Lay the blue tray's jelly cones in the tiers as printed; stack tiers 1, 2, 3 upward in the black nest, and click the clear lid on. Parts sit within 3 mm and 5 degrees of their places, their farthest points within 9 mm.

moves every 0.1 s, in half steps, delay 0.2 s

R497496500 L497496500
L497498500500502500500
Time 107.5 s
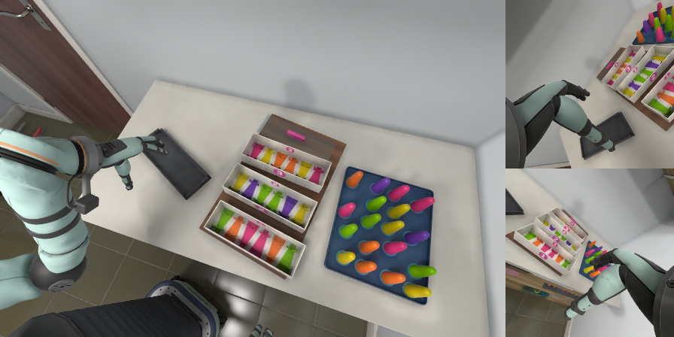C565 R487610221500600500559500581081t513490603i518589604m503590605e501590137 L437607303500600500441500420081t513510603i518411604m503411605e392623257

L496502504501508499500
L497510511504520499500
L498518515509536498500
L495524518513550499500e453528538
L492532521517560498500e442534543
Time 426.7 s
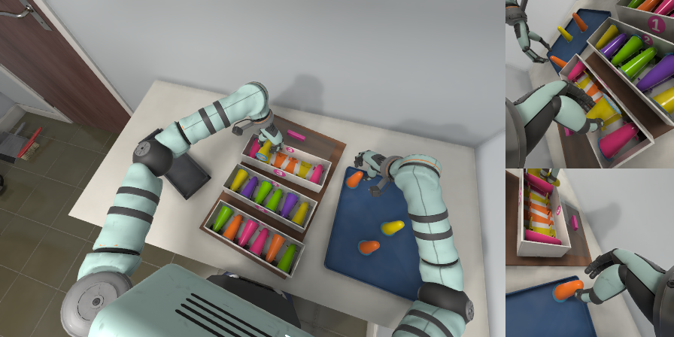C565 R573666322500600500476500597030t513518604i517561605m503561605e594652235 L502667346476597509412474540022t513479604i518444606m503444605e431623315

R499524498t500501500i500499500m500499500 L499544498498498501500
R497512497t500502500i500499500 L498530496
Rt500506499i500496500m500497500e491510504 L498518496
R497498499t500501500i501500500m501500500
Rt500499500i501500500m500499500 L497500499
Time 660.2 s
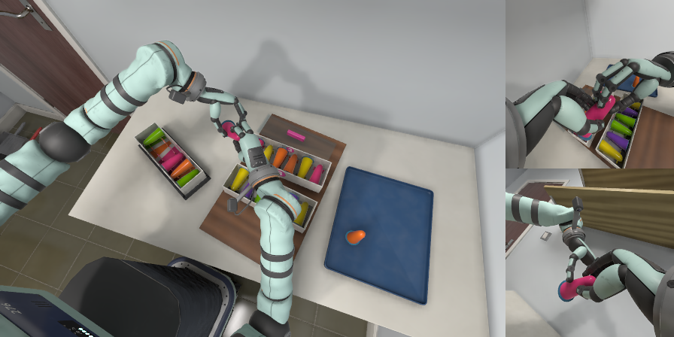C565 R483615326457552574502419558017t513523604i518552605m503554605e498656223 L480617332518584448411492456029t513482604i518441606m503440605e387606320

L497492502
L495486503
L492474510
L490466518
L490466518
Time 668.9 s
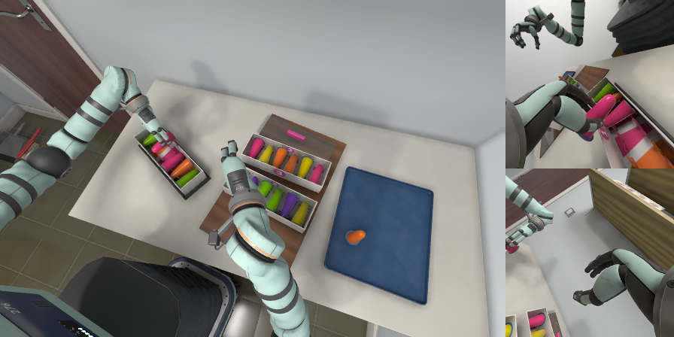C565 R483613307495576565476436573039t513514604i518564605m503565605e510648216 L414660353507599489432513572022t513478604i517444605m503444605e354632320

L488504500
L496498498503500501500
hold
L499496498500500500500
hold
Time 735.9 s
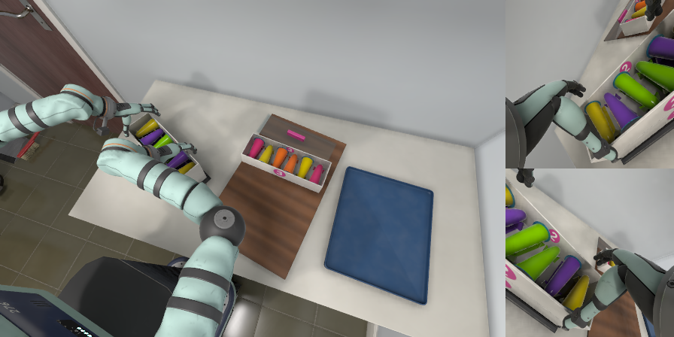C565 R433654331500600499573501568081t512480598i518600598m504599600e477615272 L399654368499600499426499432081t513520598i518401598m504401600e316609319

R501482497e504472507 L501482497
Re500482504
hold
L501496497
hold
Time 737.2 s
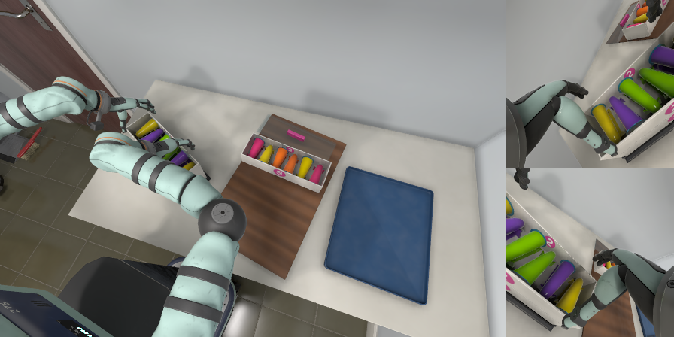C565 R433651331500600499573501568081t513481598i518598599m504599600e478609273 L399650368499600499426498432081t514513602i518409603m504407604e315607320

hold
hold
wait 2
Rt500501501i500499502m500499501
Rt501504503i500495504m500496503
Rt501507504i500492505m500493504
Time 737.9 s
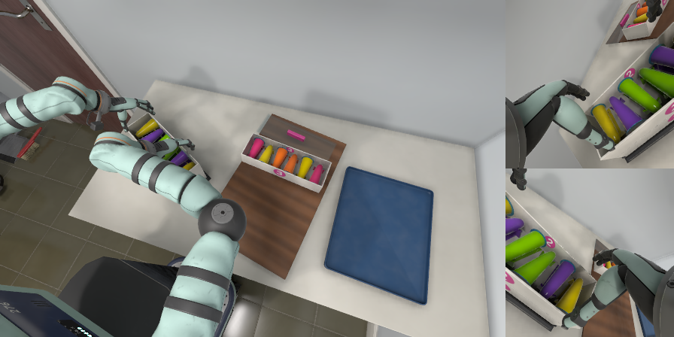C565 R433651331500600499573501568081t513481598i518598599m504599600e478609273 L399650368499600499426498432081t513510603i518411604m504410605e315607320

Rt501508504i500492504m500492504
Rt499506503
hold
hold
hold
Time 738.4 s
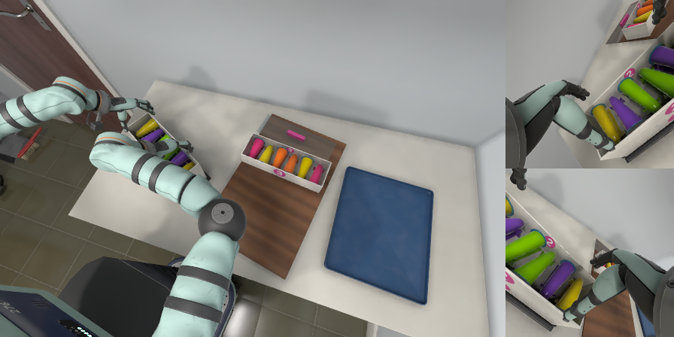C565 R433651331500600499573501568081t513488603i518590604m504590605e478609273 L399650368499600499426498432081t513510603i518411604m504410605e315607320

hold
R502490496 L501496497500504500500t500495501i500504501m500502500
R504482495 L502496496502508499500t500488501i500511501m500507500
R509476492499496503500 L503494493501516497500t500484501i500515501m500512500
R519472488499494506500 L502494492499524498500t500486500i500513500m500512500
R531472485500490507500 L502496492499532498500t500487500i500512500m500512500
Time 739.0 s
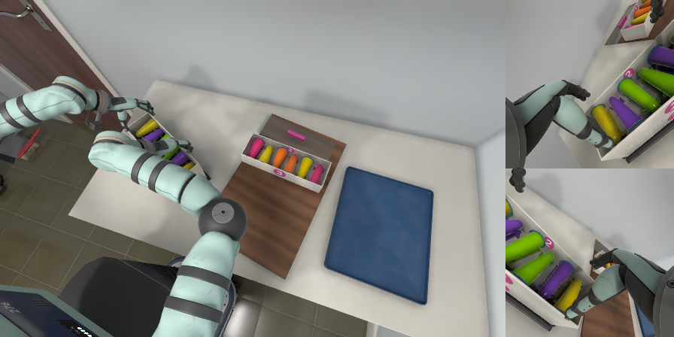C565 R433649331500600499573501568081t512490603i518589604m504590605e479608273 L399650367500600499423499436074t513503604i517419605m504415605e315607319

R541474483498486508500 L505496492501536497500t500487500i500512500m500512500
R547478481498484511500 L505494492500536496500t500493500i500511500m500512500
R551482479497482514500 L505494492500536496500t500495500i500505500m500511500
R553484478496482512500 L503496491501538497500t500497500i500503500m500505500
R551482479496482512500 L503494491501538497500t500501500m499500500
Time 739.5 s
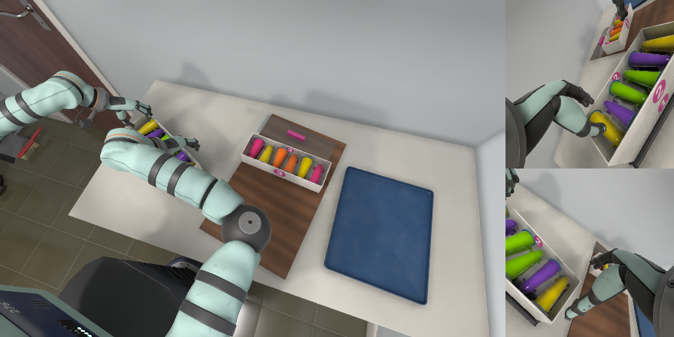C565 R443643327491600497564508577081t512490603i518589604m504590605e494609266 L399650366502600498407501463037t513485604i517437605m504434605e316609319

R550482478497482514500e548522460 L502494492501538497500t500496500i500505500m499500500
R550482478497484514500e542524459 L503496491500538496500t500499500i500501500m500502500
R553484478496484512500 L505496492498538497500t500498500i500502500m500502500
R554484480496482512500 L505494492499538498500i500498500m500502500
R551484479496482512500 L503494491501536497500
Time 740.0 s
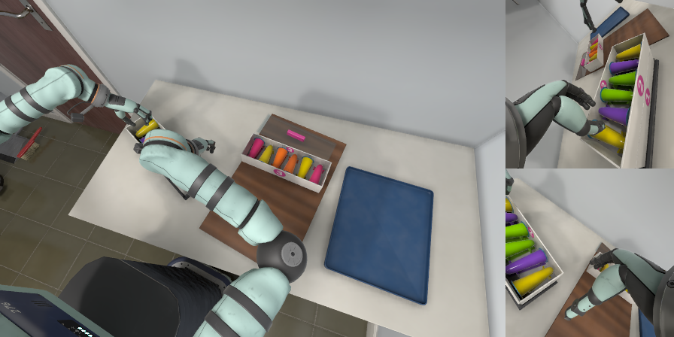C565 R457638322480598492548517586081t512490603i518589604m504590605e508614255 L400649364505600496400505498031t513483604i517441605m503438605e320612321

R551482479497482514500 L503494491501536497500
R551482479497482514500 L503494491501538497500
R551482479496484512500 L503496491501538497500
R551484479498484511500e518510469 L505496492501536497500
R551484479499482513500 L503494493499536498500
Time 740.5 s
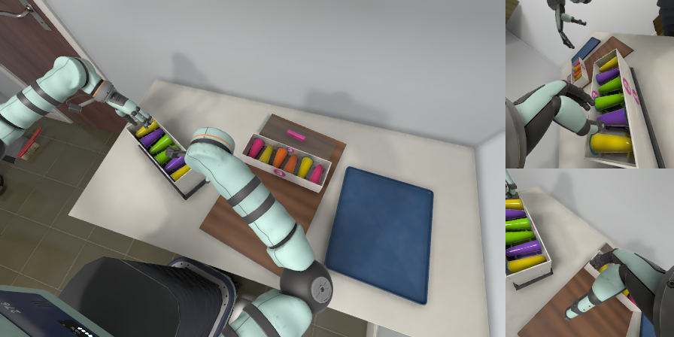C565 R470634316470594484530525592081t512490603i518589604m504590605e517615243 L401649362506600494406508534031t513482604i517439605m503439605e328613324

R549484480497482514500 L502494492499536498500
R549482480496482512500 L503496491501536497500
R548482479496482512500 L503500493501530497500
R548484479496482512500 L501504494499520498500
R545484481498484511500 L500508496500512500500
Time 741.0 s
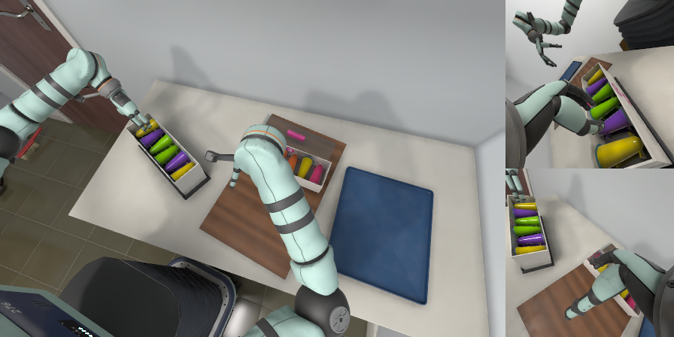C565 R484630311462589476510530595081t512490603i518589604m504590605e522616235 L402649361507599492423511563031t513482604i517439605m503439605e337613326

R538486485498488508500e502500496 L500508496500506500500
R524490489499492506500 L498506497
R513494491498494504500 L499502498
R507494496 L499500498
hold
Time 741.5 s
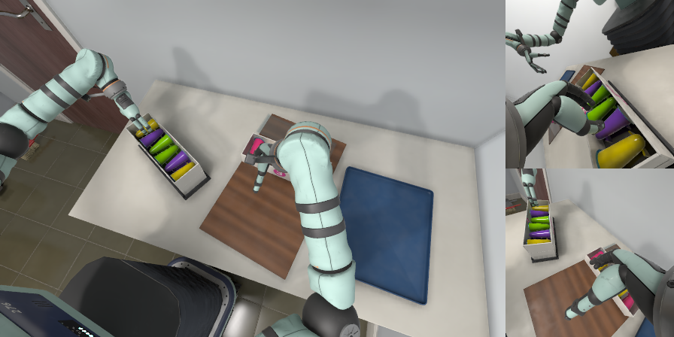C565 R494627307458585469496532595081t512490603i518589604m504590605e523615233 L402651360507599491429511569031t513482604i517439605m503439605e340613327

hold
hold
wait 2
R496498498 L497498499
hold
hold
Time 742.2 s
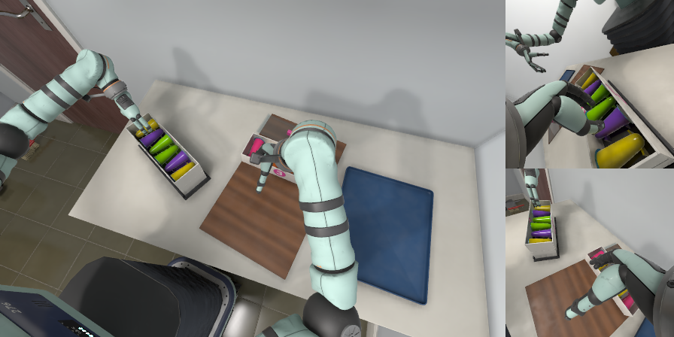C565 R494627307458585469495533594081t512490603i518589604m504590605e523615233 L402651361507599491429511569031t513482604i517439605m503439605e340614326

hold
L498500497
L498506497501502502500
L497514499
L497520499
L499526498503500501500
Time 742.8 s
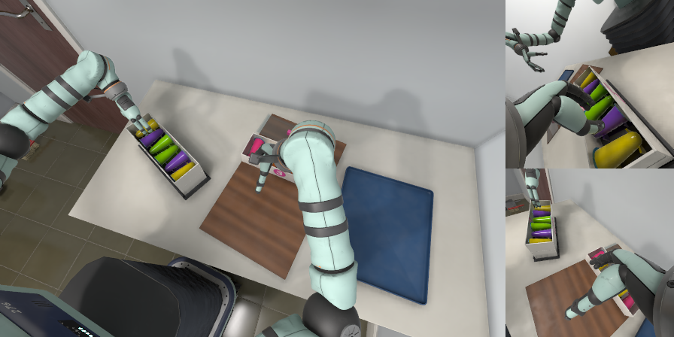C565 R494627307458585469495533594081t512490603i518589604m504590605e523615233 L402653361506599491429511570031t513482604i517439605m503439605e340614326

L499526498
L499524498
L500522496
L501520494
L500516496
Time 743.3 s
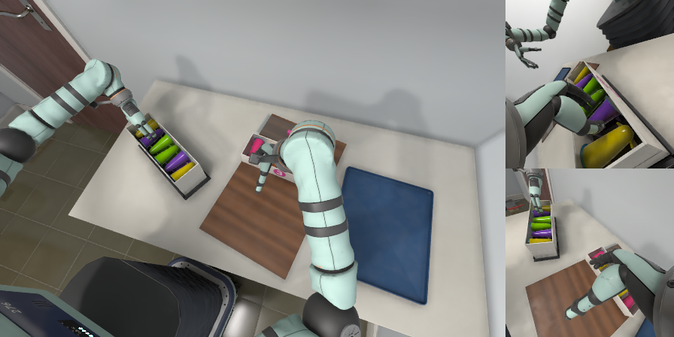C565 R494627307458585469495533594081t512490603i518589604m504590605e523615233 L402661361506600492429510570031t513482604i517439605m503439605e341618325

L501508497
L501502497
hold
L498498497
hold
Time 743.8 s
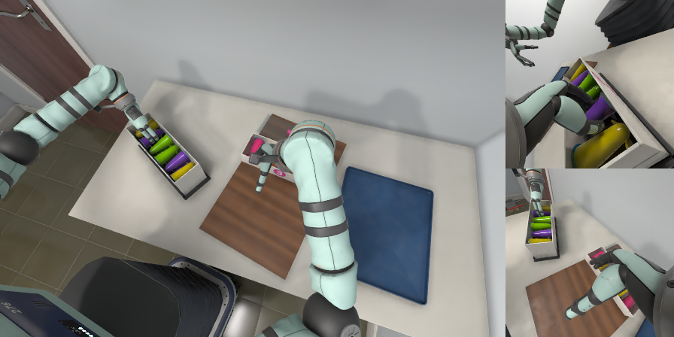C565 R494627307458585469495533594081t512490603i518589604m504590605e523615233 L402664361506600492429510570031t513482604i517439605m503439605e342620325

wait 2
L501498497t500496500i500505500m500505500
hold
L499498498t500496500i500505500m500505500
Lt500499500i500502500m500501500
Lt500494499i500505499m500502499
Lt501490498i500508498m500503499
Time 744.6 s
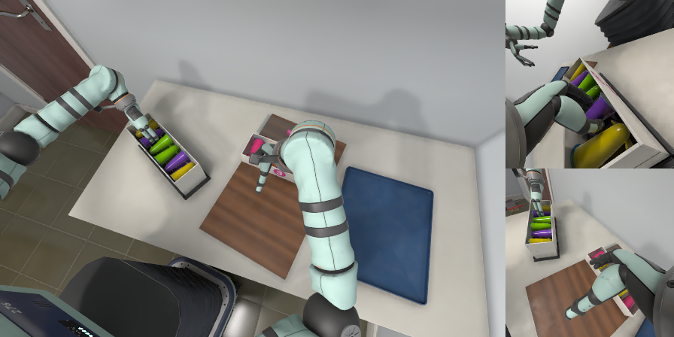C565 R494627307458585469495533594081t512490603i518589604m504590605e523615233 L402664361506600492429510570026t513480605i517442606m503442606e342620325

Lt501488497i500509497m500504498
Lt501488497i500510497m500505498
L498496497t501488497
hold
L498492497
L498488497
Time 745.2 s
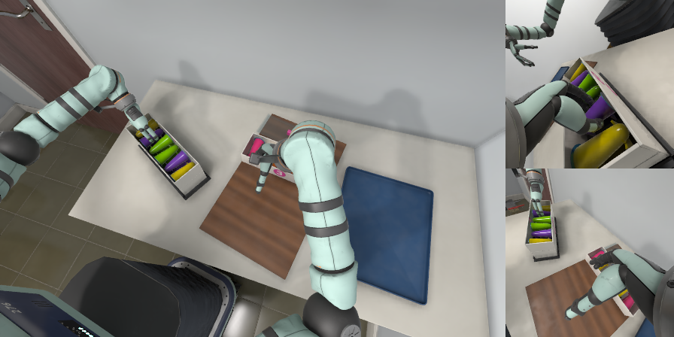C565 R494627307458585469495533594081t512490603i518589604m504590605e523615233 L402664361506600492429510570024t513479604i518443605m503443605e342620325

L498488497
L498488497
hold
L501492497
hold
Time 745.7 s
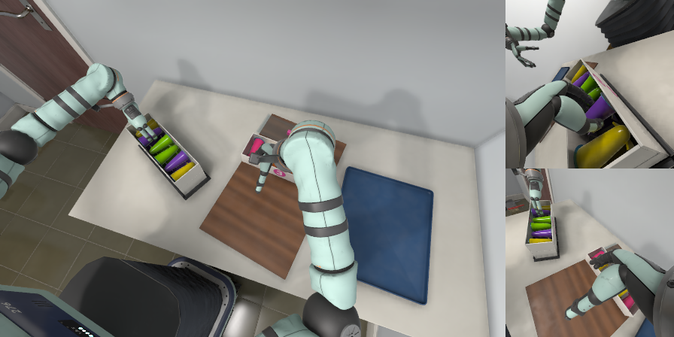C565 R494627307458585469495533594081t512490603i518589604m504590605e523615233 L402662361506600492429510570024t513479604i518443605m503443605e341619325

hold
hold
Rt500509501i500495501m500494500 L498492497
Rt500515501i500489501m500488500 L498488497
Rt500515501i500488501m500487501 L499478498
R497496499t500512500i500488500m500487500 L499466498
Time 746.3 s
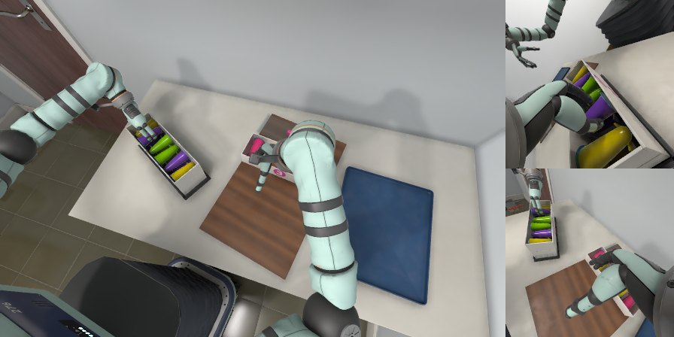C565 R494627307458585469495533594074t512497605i518584605m504584605e523615233 L402661360506600492429510570024t513479604i518443605m503443605e340618325

R493494504499500503500t500512500i500489500m500488500 L500450496
R488492510498502504500t500505500i500489500m500489500 L505438492501500497500
R477490520494504506500t500505500i500496500m500495500 L519436481506502494500
R467488526491504508500t500503500i500496500m500496500 L533440467511504491500
R461484532489504509500t500504500m500499500 L549450454515506486500e490494499
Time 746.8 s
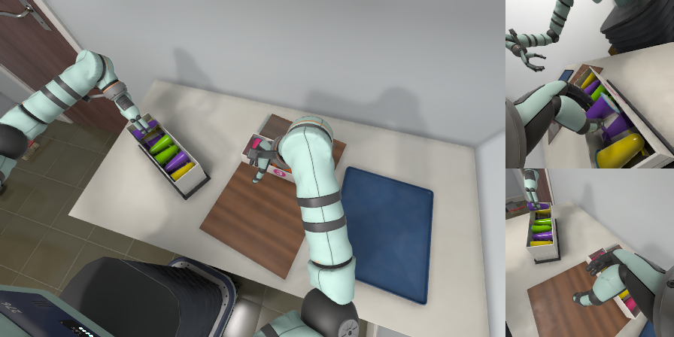C565 R491626310455583467496535594043t512511605i518567606m504567605e522614236 L404648359508600494430510571024t513479604i518443605m503443605e338613326

R457482537490504511500t501500500m500498500 L561460444519506481500
R457482537490506511500t500502500i500498500 L569468437522508479500
R457482537490506511500t500500499i500499500 L572470435522508479500
R457484537490506511500t500501500 L573472432522508479500
R456484535490506511500 L574474431523508476500
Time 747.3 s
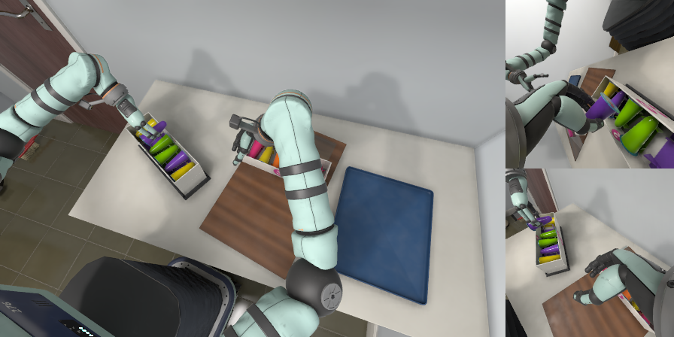C565 R480622320445574461496544590038t513514605i518565606m504565605e515609249 L422638345524596512436506577024t513479604i518443605m503443605e337615326

R456482535490506511500 L575472432523508476500
R459484536490506511500t500499500 L572472435524508478500
R463484531492506510500 L566476441520508480500
R467486526494504509500 L557478449517508482500
R476490518495502508500 L538484463513504487500
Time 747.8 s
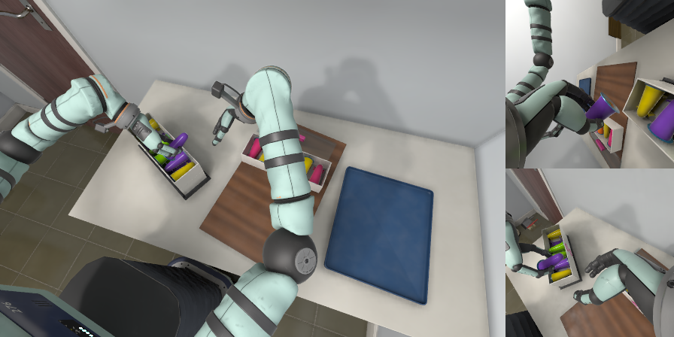C565 R468618331436563457495553585038t513514605i518565606m504565605e505603260 L442631328543585529443501582024t513479604i518443605m503443605e346620325

R485492510498502504500 L521490477507502493500
L510494486
R497496499 L504496495502502499500
hold
hold
